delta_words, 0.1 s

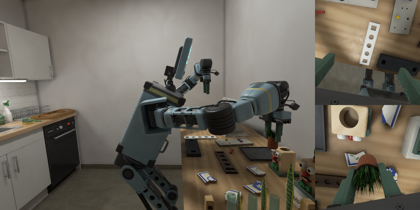R 485 266 701, -1 100 1, 23 1 -97, 37. L 362 97 1265, 0 100 0, -11 0 -99, 110. Base. Camera 451, -1 14 99, 100 5 0

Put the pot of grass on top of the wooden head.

R right 47 up 5 away 22 tipaway 0 close 2 L right 0
